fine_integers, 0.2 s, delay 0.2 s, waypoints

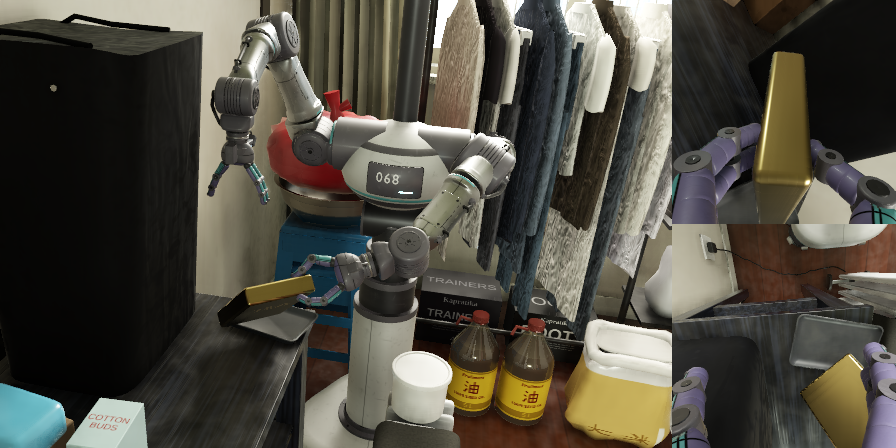R 312 -257 200, 0 0 -100, 0 100 0, 83, tips 0 -50 96, 8 49 97, -8 49 97. L 484 -100 135, 34 -89 -29, -49 -43 75, 21, tips 0 16 95, 8 -17 97, -8 -17 97. Camera 1266 78 581, -91 -15 -39, -19 98 6
31176,-25706,19990,11,-31410,-3,8320,0,-4983,9610,760,4899,9687,-760,4899,9687,48380,-9957,13476,19092,-2899,6982,2148,0,1602,9534,760,-1665,9676,-760,-1686,9669

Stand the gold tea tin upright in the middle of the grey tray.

31160,-25678,19942,11,-31414,-2,8320,0,-4982,9610,760,4898,9687,-760,4898,9687,46918,-11080,15299,18800,-6507,7067,727,0,-1550,7370,760,1272,8111,-760,1274,8110
